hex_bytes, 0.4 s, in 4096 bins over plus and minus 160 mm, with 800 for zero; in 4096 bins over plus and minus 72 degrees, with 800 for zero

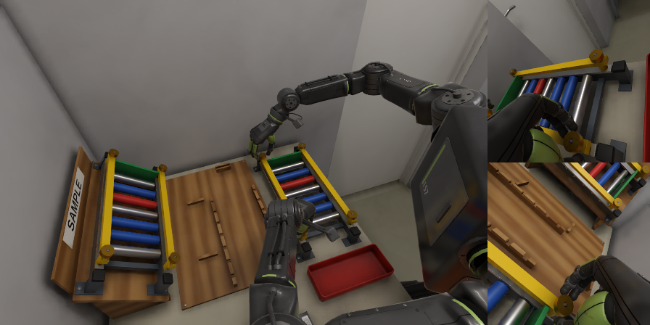R 27 686 745, 0 100 0, -92 0 -38, 28, tips 15 25 125, 23 67 125, 6 68 125, -10 41 60, -21 39 55. L 123 689 422, 0 100 0, -51 -1 -86, 28, tips 15 -25 124, 24 -69 126, 6 -68 125, -10 -40 63, -22 -40 56. Base. Camera 782, -5 70 72, 100 6 0

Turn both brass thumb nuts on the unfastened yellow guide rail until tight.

80A8027FB7FA808558B4E8008008008008008008008008008017F18407F981182C8107F47FA80880253EB428008008008008008008008008008017FF8187FC7F981A800800800
